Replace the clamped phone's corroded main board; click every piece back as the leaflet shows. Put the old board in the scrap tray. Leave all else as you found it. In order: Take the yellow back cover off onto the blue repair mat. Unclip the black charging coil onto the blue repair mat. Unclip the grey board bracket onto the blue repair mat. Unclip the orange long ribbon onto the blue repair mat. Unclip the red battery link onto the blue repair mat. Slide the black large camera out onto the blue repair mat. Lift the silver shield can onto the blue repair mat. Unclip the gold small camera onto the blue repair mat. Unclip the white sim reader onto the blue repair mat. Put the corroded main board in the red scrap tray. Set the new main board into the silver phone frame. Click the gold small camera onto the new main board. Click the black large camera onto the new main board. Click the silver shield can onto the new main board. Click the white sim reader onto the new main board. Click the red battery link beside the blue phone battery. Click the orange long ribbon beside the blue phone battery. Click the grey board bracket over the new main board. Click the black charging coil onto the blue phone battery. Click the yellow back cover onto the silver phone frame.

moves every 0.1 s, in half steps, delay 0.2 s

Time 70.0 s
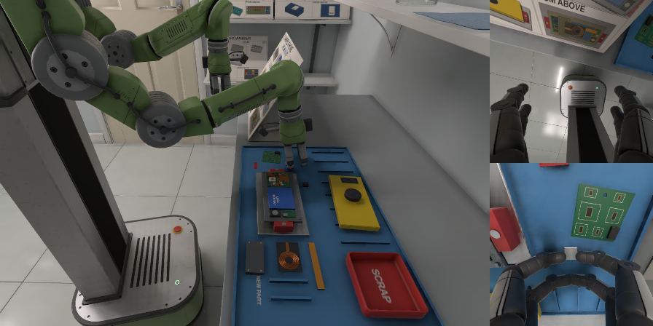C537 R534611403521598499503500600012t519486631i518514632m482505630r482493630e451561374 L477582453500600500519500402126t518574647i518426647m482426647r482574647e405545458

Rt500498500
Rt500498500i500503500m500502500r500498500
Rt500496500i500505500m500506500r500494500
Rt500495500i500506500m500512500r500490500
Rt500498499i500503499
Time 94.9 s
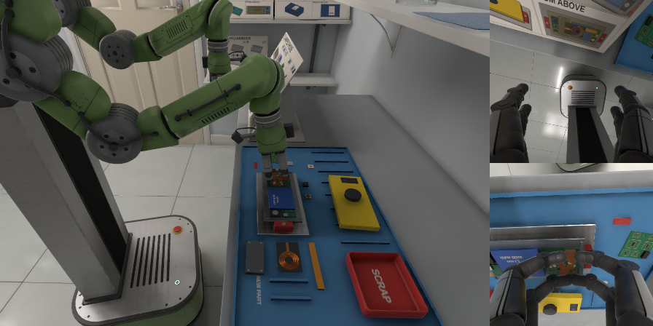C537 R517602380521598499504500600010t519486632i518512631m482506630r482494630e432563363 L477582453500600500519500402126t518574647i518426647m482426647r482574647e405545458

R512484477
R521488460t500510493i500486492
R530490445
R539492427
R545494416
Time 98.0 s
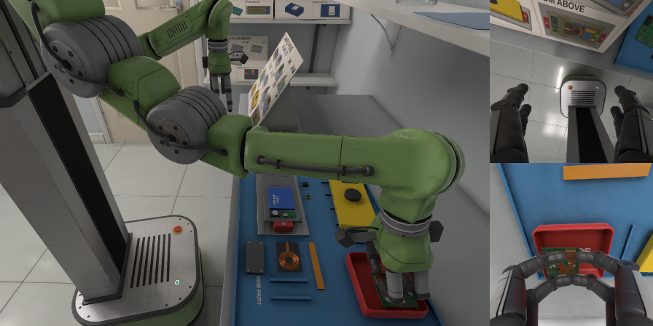C537 R558604309521598499503500600010t519487631i518512631m482506630r482494630e474545339 L477582453500600500519500402126t518574647i518426647m482426647r482574647e404545458

R498512501
R498504501
hold
hold
R498498501
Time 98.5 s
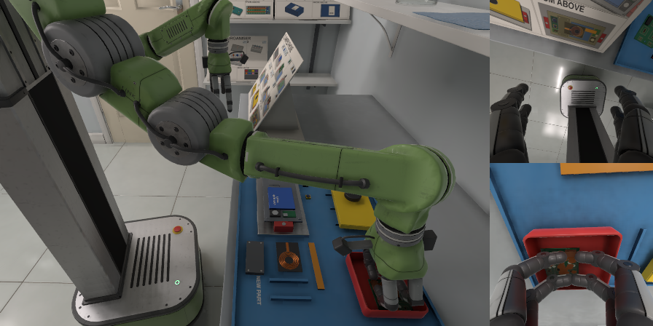C537 R558610310521598499503500600010t519487631i518513632m482506630r482494630e474546339 L477582453500600500519500402126t518574647i518426647m482426647r482574647e404545458

hold
Rt500505497i500493496m500493496r500507496
Rt500500501i500499500m500499500r500501500
Rt500499500i500501500m500501500r500499500
Rt500498500i500502500m500502500r500498500
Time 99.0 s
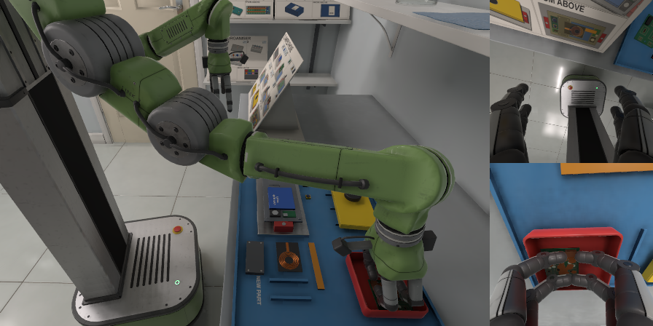C537 R558610309521598499503500600010t519487631i518513632m482506630r482494630e474546339 L477582453500600500519500402126t518574647i518426647m482426647r482574647e404545458

Rt500497499i500503500m500502499r500498499
Rt500496500i500504500m500508500r500492500
Rt500499500i500502499
hold
Rm500503500
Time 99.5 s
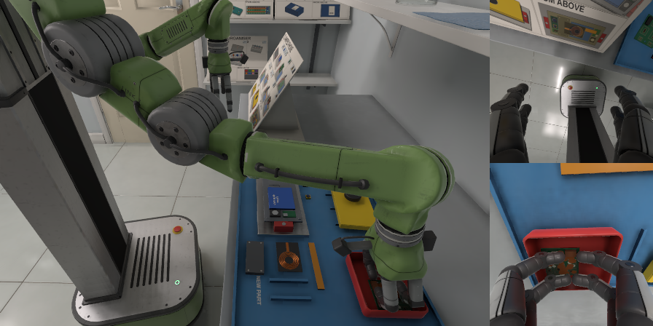C537 R558610309521598499503500600015t519484631i518515632m482509630r482491630e474546339 L477582453500600500519500402126t518574647i518426647m482426647r482574647e404545458

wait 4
Ri500499500
R499496503
hold
hold
hold
R496492502t500499500i500502500m500502500r500498500
R497484503
R494474511500496500500
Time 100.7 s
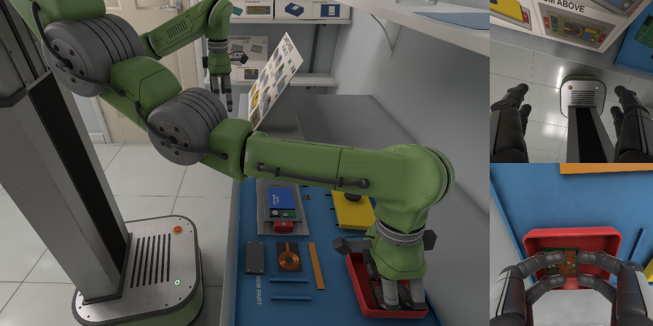C537 R559610310521598499503500600015t519484631i518515631m482515631r482485631e474546339 L477582453500600500519500402126t518574647i518426647m482426647r482574647e404545458

R491468524500490500500
R482470548500482500500
R477472570500476500500
R471478586500470500500
R469484595500464500500
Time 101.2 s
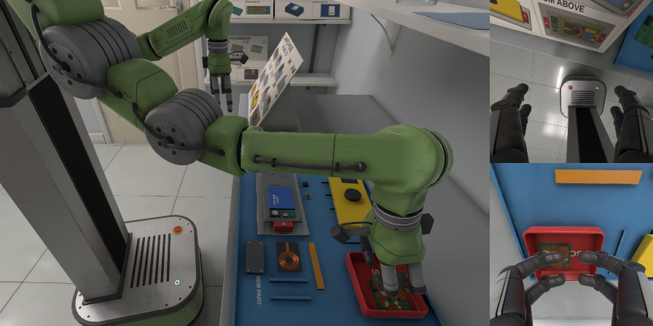C537 R557604315521598500497500600018t519483631i518517631m482517631r482483631e471547341 L477582453500600500519500402126t518574647i518426647m482426647r482574647e404545458

R465490602501462502500
R466492603501464502500
R467494603501464502500
R467496603500462500500
R467496601502462499500
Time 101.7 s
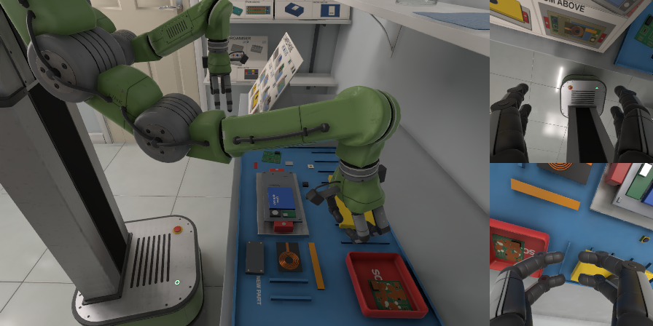C537 R550600336520598505471501596018t519483631i518517631m482517631r482483631e462553351 L477582453500600500519500402126t518574647i518426647m482426647r482574647e404545458

R465498602503462501500
R467500601501464502500
R467500601501464502500
R467502601501464502500
R467502601502462499500
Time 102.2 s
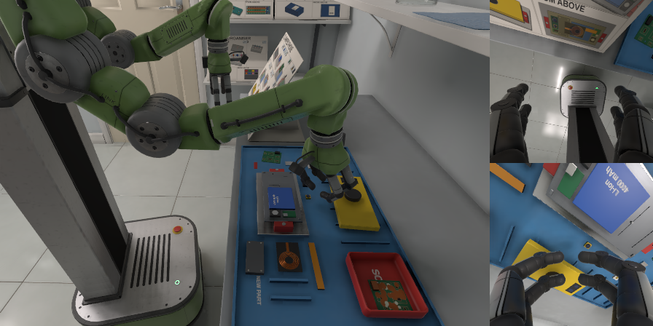C537 R541600364517598512439501580018t519483631i518517631m482517631r482483631e455556359 L477582453500600500519500402126t518574647i518426647m482426647r482574647e405545458

R467504601502462499500
R466504599500462500500
R468504600501464502500
R468506598503464501500
R468508598503464501500
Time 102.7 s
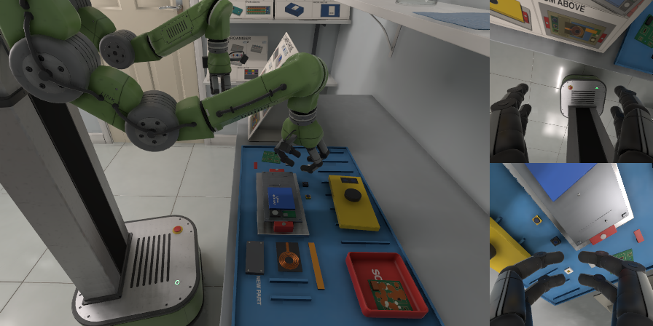C537 R532601390512598516417501556018t519483631i518517631m482517631r482483631e451557366 L477582453500600500519500402126t518574647i518426647m482426647r482574647e405545458

R470510593502466499500
R474510578500472500500
R477508561500478500500
R486508542502484499500
R491508524502490499500
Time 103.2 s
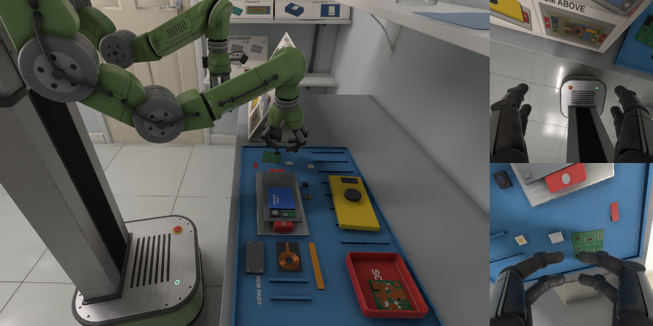C537 R525603412507598519405501531018t519483631i518517631m482517631r482483631e451557373 L477582453500600500519500402126t518574647i518426647m482426647r482574647e405545457

R494506511
hold
hold
hold
R499498498
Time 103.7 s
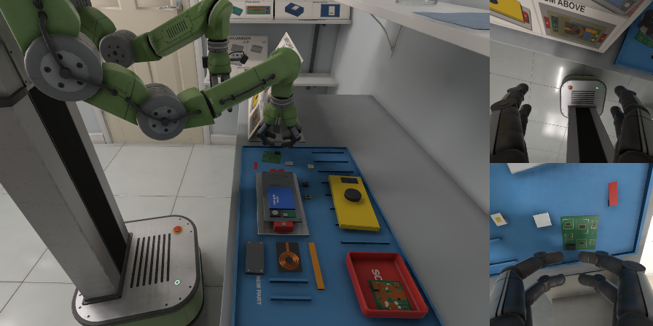C537 R523605420505598520402501521018t519483631i518517631m482517631r482483631e451557375 L477582453500600500519500402126t518574647i518426647m482426647r482574647e404545458

hold
R500498496
hold
R499500498
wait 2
R498510501500498500500
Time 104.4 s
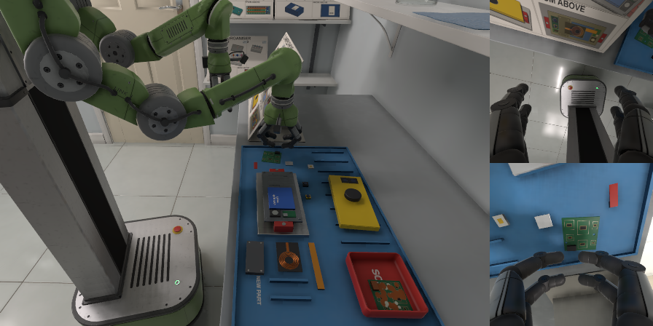C537 R523605420505598520402501521018t519483631i518517631m482517631r482483631e451557375 L477582453500600500519500402126t518574647i518426647m482426647r482574647e405545458

R498522501
R498526501
R497520499
R497514499
R497510499
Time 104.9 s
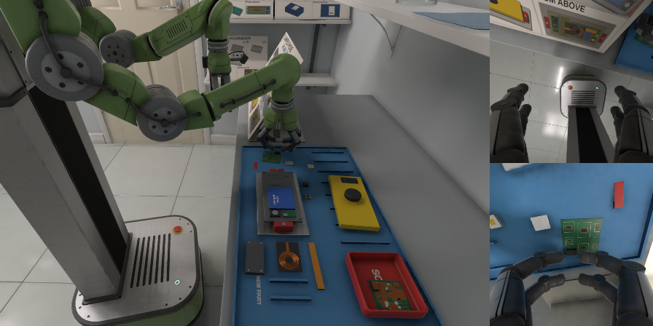C537 R523608420504598520402500520018t519483631i518517631m482517631r482483631e451558375 L477582453500600500519500402126t518574647i518426647m482426647r482574647e405545458

hold
hold
hold
Rt500506500i500495500m500495500r500505500
hold
Ri500495500m500495500r500505500
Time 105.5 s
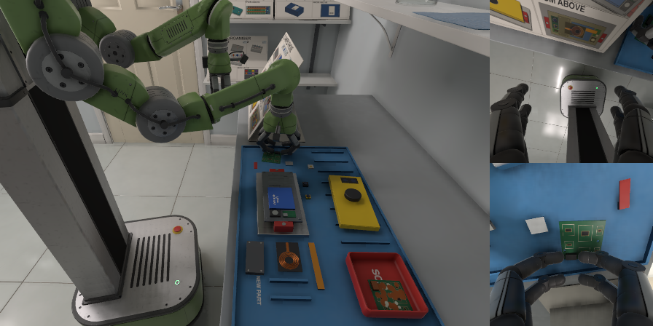C537 R523611420505598520402500520018t519483631i518517631m482517631r482483631e450558375 L477582453500600500519500402126t518574647i518426647m482426647r482574647e404545458

Rt500504500i500495500m500495500r500506500
Rt500498499i500499499m500495499r500505499
Rm500495500r500506500
Rm500495500r500505500
Rm500495500r500504500
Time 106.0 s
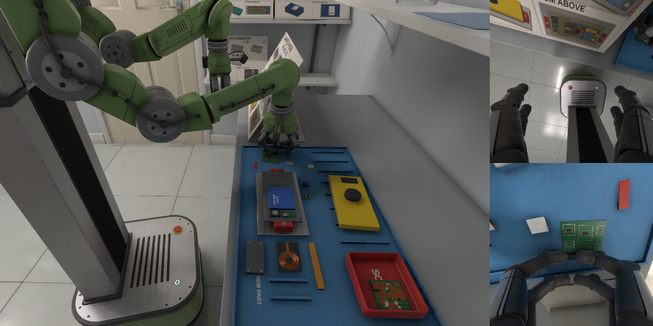C537 R523611420505598520402500520010t519487631i518513631m482510631r482491631e450558375 L477582453500600500519500402126t518574647i518426647m482426647r482574647e405545458

Rt500504498i500495498m500496497r500504497
Rt500503500i500498500m500497499r500502499
Rt500501500i500500501m500499499
Rt500504498i500495497m500494497r500506497
Rt500507496i500490494m500489493r500511493
Rt500508495i500487492m500487492r500513491
hold
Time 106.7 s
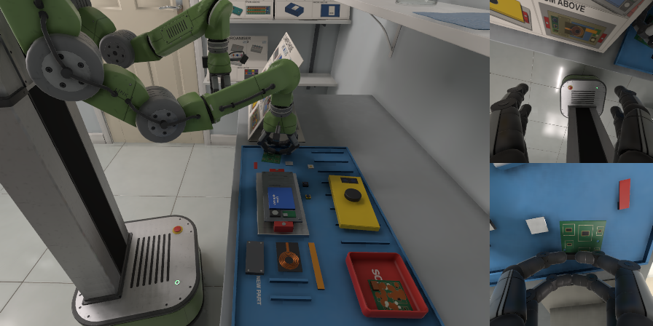C537 R523611420505598520402500520010t519487631i518513631m482506631r482494631e450558375 L477582453500600500519500402126t518574647i518426647m482426647r482574647e404545458

Rt499509495i500486492m500487492r500513492
hold
hold
R498496501
R498492501
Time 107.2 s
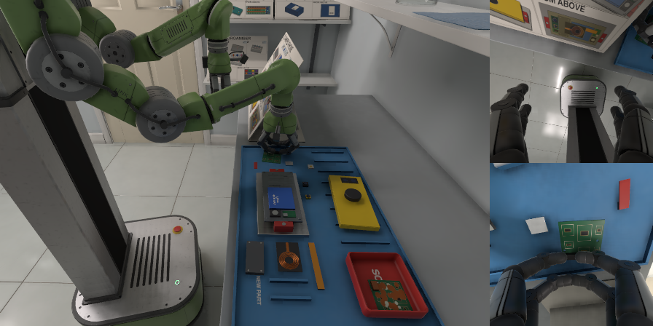C537 R523611420505598520402500520010t518487631i518513631m482505630r482495630e450558375 L477582453500600500519500402126t518574647i518426647m482426647r482574647e405545458

R498488501
R499484498500498500500
R497480493500492500500
R494476483500482500500
R489474470500464500500
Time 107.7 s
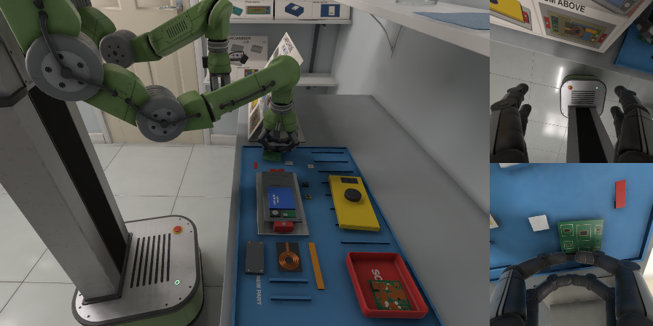C537 R523609420504598520402500519010t518487631i518513631m482505630r482495630e451558375 L477582453500600500519500402126t518574647i518426647m482426647r482574647e405545458

R485472456500446500500
R481472443500430500500
R477474434498418501500
R475478430498412501500
R475482430498412501500
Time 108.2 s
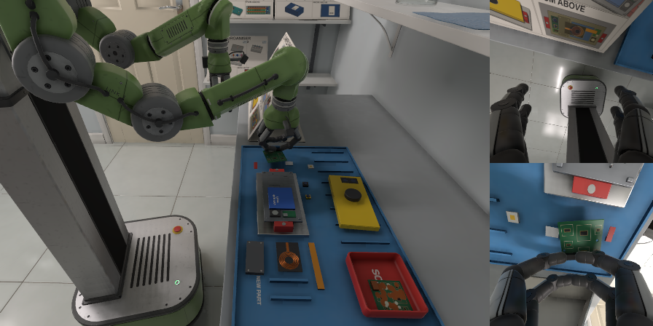C537 R519602410496598520403501477010t518487631i518513631m482505630r482495630e450556372 L477582453500600500519500402126t518574647i518426647m482426647r482574647e405545458

R475486430499412503500
R475488430499410503500
R476490432498412501500
R476494436498418501500
R479500444498430501500
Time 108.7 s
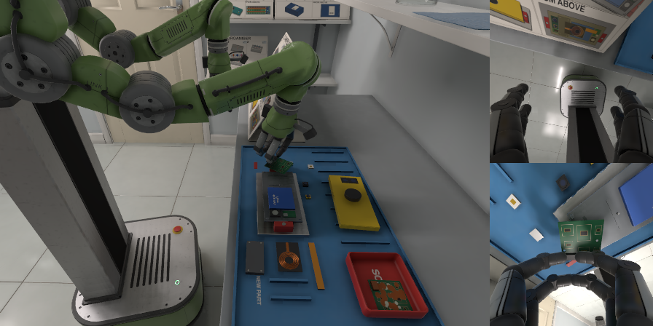C537 R513598392483598511447501415010t518487631i518513631m482505630r482495630e449548368 L477582453500600500519500402126t518574647i518426647m482426647r482574647e405545458

R482506455498444501500
R489512470498462501500e489482496 Le500502500
R493512484498478501500i499486492
R497508493500490500500i499486492
R497504499500496500500i499486492
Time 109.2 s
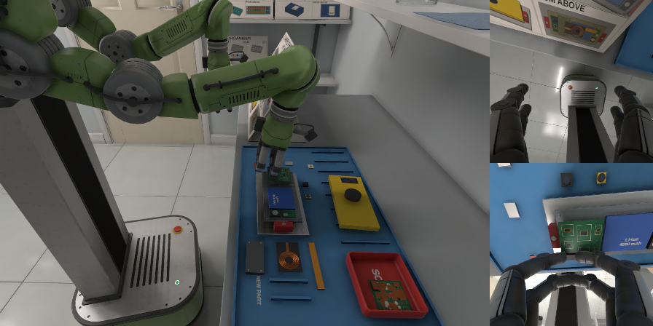C537 R509599380479598501494500400010t518487631i518513631m482505630r482495630e446542365 L477582453500600500519500402126t518574647i518426647m482426647r482574647e405545458

Rt501509494i498486492
Ri498486492
R497498499i498487492
Ri498487492
R497500499503502497500i498487492
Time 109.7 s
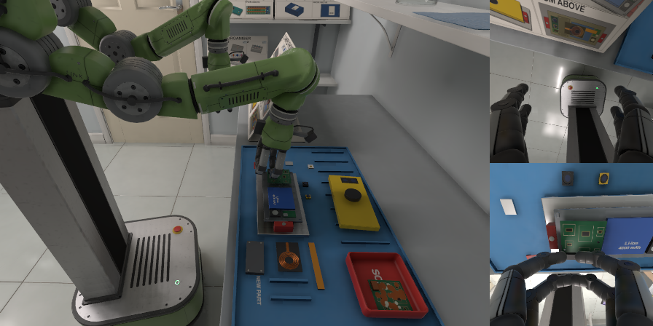C537 R509600380479598500497500400010t519487631i518513631m482505630r482495630e446541365 L477582453500600500519500402126t518574647i518426647m482426647r482574647e405545458

R499506498510506493500i498487492
R498510496513506494500i498487492
R499508498i498487492
R500506500i498487492
R498508501497500499500i498487492
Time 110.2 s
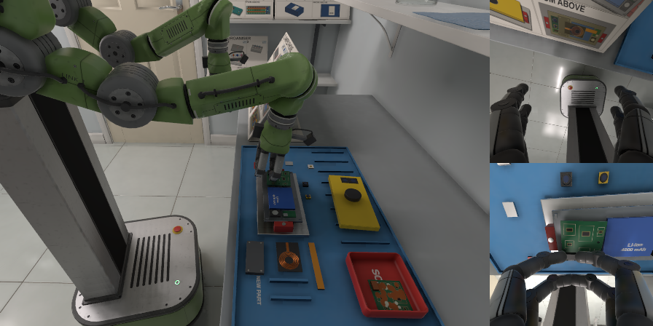C537 R509601380482598506495505400010t519487631i518513631m482505630r482495630e444544364 L477582453500600500519500402126t518574647i518426647m482426647r482574647e405545458

R498508501495500498500i498487492
R498508501493500499500i498487492
R498508501i498487493
R498504501i498486493
R497502499498500501500t499508496i498486493
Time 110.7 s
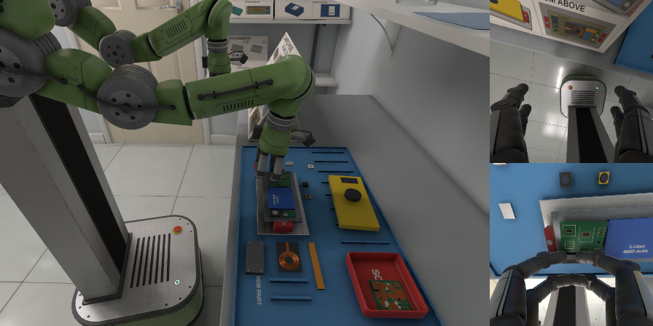C537 R509603380483599504494503400010t519487630i518513630m482505630r482495630e443544364 L477582453500600500519500402126t518574647i518426647m482426647r482574647e405545457

Ri498486493
Ri498486493
Ri498486492
Ri498486492
R497500499i498486492
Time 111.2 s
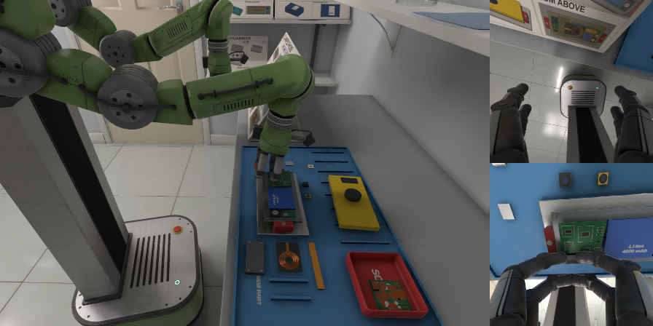C537 R509603380483599503494502400010t518487630i518513631m482505630r482495630e443544365 L477583453500600500519500402126t518574647i518426647m482426647r482574647e405545457

R497498499i498486492
R497494499i498486492
R498488501t501509495i498486492
R498486501i498486492
R498488501i498487492
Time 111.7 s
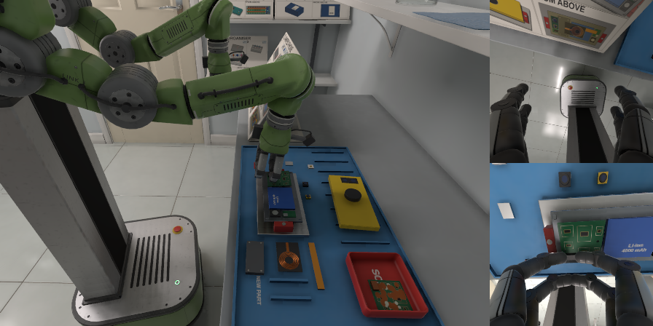C537 R509602380483599503494502400010t518487631i518513631m482505630r482495630e443544365 L477582453500600500519500402126t518574647i518426647m482426647r482574647e405545457

Ri498487492
R499496498i498487492
Ri498487492
Ri498487492
R498498501i498487493
Ri498487493
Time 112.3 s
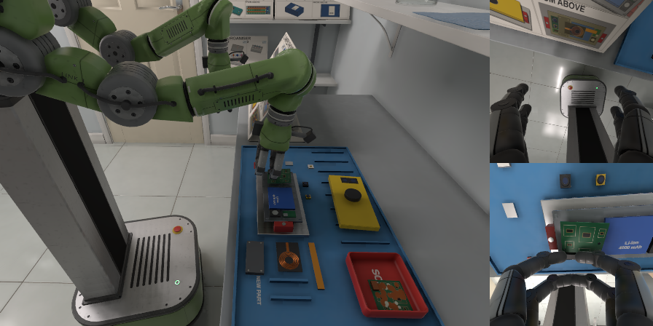C537 R509600380483598503494502400010t519487631i518513631m482505630r482495630e444543365 L477582453500600500519500402126t518574647i518426647m482426647r482574647e405545458

Ri498487493
R498498501i498487492
R497498503i498486492
Ri498486492
R498500501i498486492
Rt499509494i498487492
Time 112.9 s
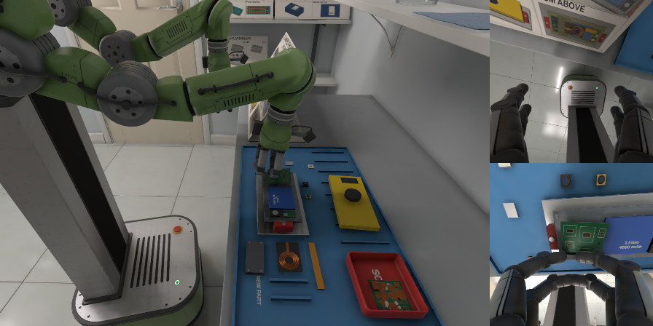C537 R509600380483598503494502400010t519487631i518513631m482505630r482495630e443543365 L477582453500600500519500402126t518574647i518426647m482426647r482574647e405545458

R499498498501500502500i498487493
R499500498503496507500i498487493
R499500498506492513500i498487493
R500502496509490516500i498486492
R500502496513490514500i498486492
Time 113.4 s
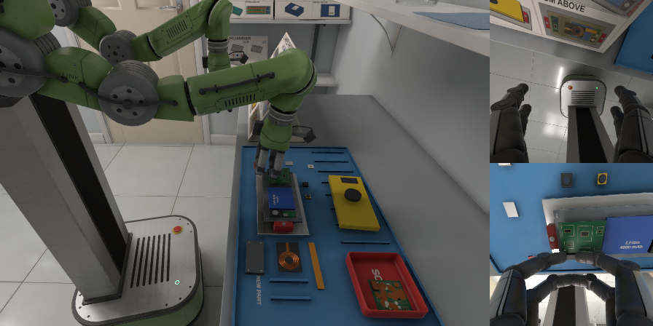C537 R509600380481598504495503400010t518487631i518513631m482505630r482495630e445542365 L477582453500600500519500402126t518574647i518426647m482426647r482574647e405545458

R499504498509492509500i498486492
R497506499i498486492
R498506501i498486492
R498508501497500499500i498487492
R499510503494500501500i498487493
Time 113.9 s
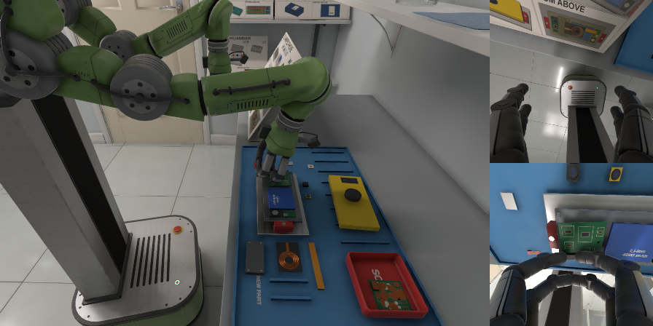C537 R509601379471595508502509400010t518487631i518513631m482505630r482495630e450540364 L477582453500600500519500402126t518574647i518426647m482426647r482574647e405545458

R498510501494500501500i498487493
R498504501496500500500i498487494
R497500499i498487494
Ri498487494
Ri498487494
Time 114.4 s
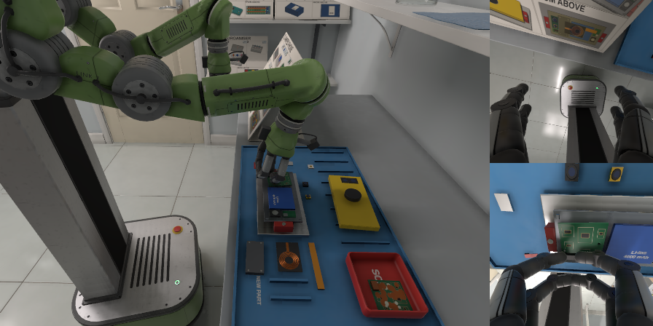C537 R509603380471596505502506400010t518487631i518513630m482505630r482495630e451541365 L477582453500600500519500402126t518574647i518426647m482426647r482574647e405545457

Ri498487493
Ri498487493
Ri497487493
R498500501500502500500i497487493
R496500502500506500500i497487493
R496500502500506500500i497487493
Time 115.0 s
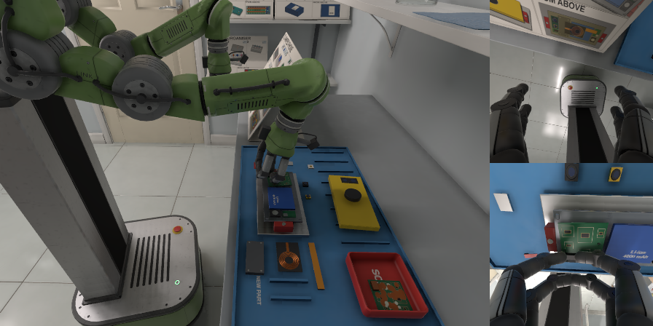C537 R509603379471596505502505400010t518487631i518513630m482505630r482495630e451540365 L477582453500600500519500402126t518574647i518426647m482426647r482574647e405545458

R498500501501506502500t501510493i497487493
Ri497488494
R498500501500502500500i497487493
Ri497487494
Ri497487494
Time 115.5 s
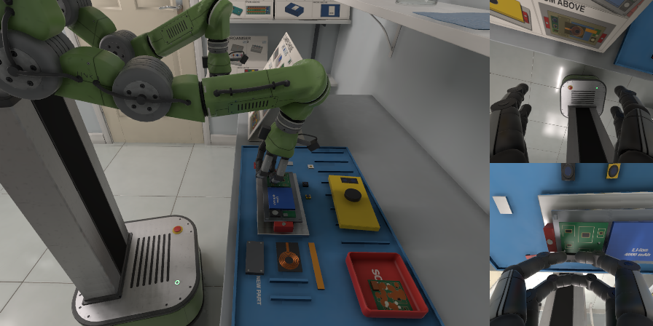C537 R509603380471595506497505400010t519487631i518513631m482505630r482495630e451541365 L477582453500600500519500402126t518574647i518426647m482426647r482574647e405545458

Rt499507495i498490495m500490494r500510494
Rt500503498i499496498m500496498r500504498
Rt500499500i500501500m500501500r500499500
Rt500498500r500499500
Rt500497500i500502500m500502500r500498500
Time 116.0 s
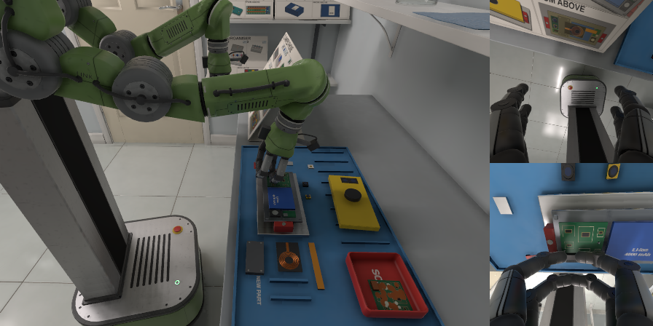C537 R509603380471596506497505400010t519487631i518513631m482505630r482495631e450541365 L477582453500600500519500402126t518574647i518426647m482426647r482574647e405545457

Rt500497500i500503500m500502499r500498499
Rt500495500i500506500m500507500r500493500
Rt500497500i500505500m500509500r500490500
Rt499499500i500502500
R497498499m500505500
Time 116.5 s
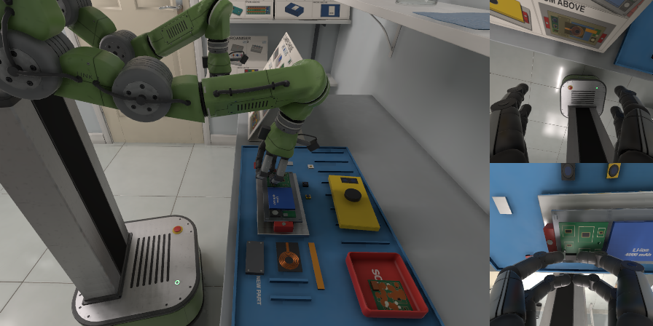C537 R508603380471595506497505400017t519483631i518516631m482509630r482491630e450541365 L477582453500600500519500402126t518574647i518426647m482426647r482574647e405545458

Ri500499500
hold
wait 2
R498492501
R500486500500502500500
R504482498500516500500
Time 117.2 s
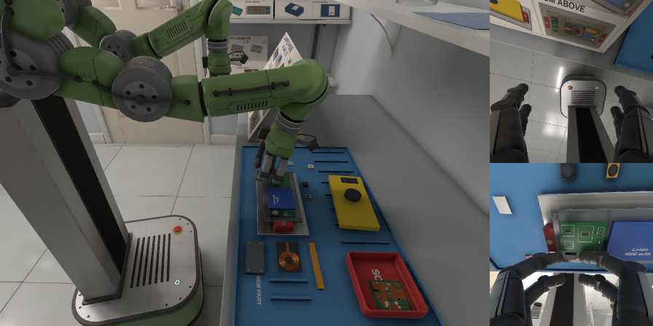C537 R508603380471595506497505400020t518482631i518518631m482517630r482482631e450541365 L477582453500600500519500402126t518574647i518426647m482426647r482574647e405545458

R510486493499534498500
R517488490499554498500
R523492487499572498500
R528496485497586499500
R530498484497594499500
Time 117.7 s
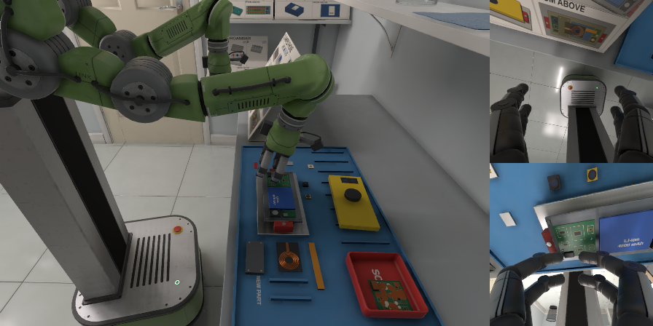C537 R510600379473596510481505402020t518482631i518518631m482517630r482482631e451541364 L477582453500600500519500402126t518574647i518426647m482426647r482574647e405545458

R530500484497598499500
R531500486497600499500
R529502487496600500500
R529502487496600500500
R531504486497600499500
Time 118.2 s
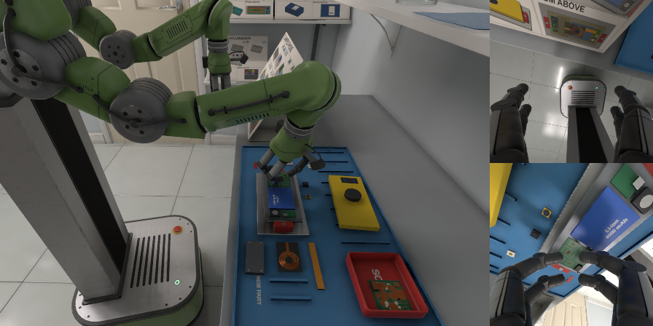C537 R519599376490596525413504452020t518482631i518518631m482517630r482482631e449550360 L477582453500600500519500402126t518574647i518426647m482426647r482574647e405545458

R532504488498600501500
R530506489499600503500
R532506488499600503500
R532508488499600503500
R532508488499600503500
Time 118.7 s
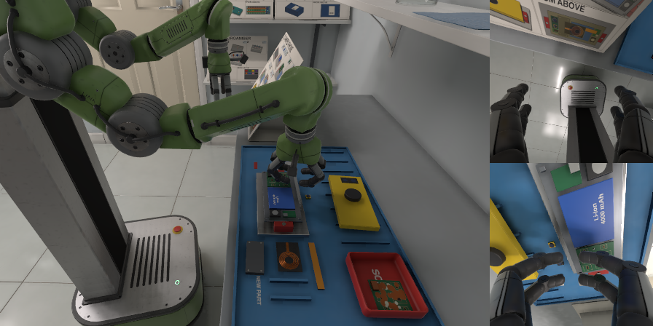C537 R527601372509597523404502528020t518482631i518518631m482517630r482482631e446557360 L477582453500600500519500402126t518574647i518426647m482426647r482574647e405545458

R531510490499598503500
R529512491499590503500
R517508494501558502500
R505502498500524500500
hold
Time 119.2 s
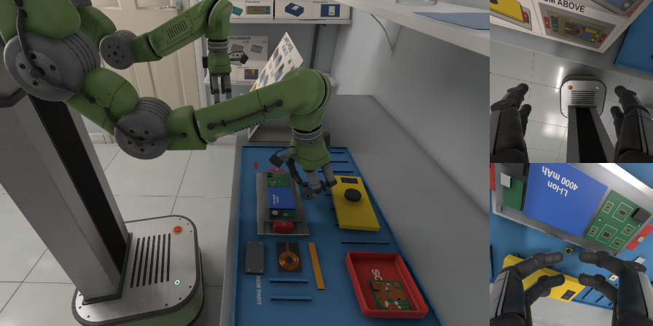C537 R537604369521598507466501594020t518482631i518518631m482517630r482482631e449559362 L477582453500600500519500402126t518574647i518426647m482426647r482574647e405545458

hold
R505504498500522500500
R514510496500542500500
R514512496500540500500
R507512497500526500500
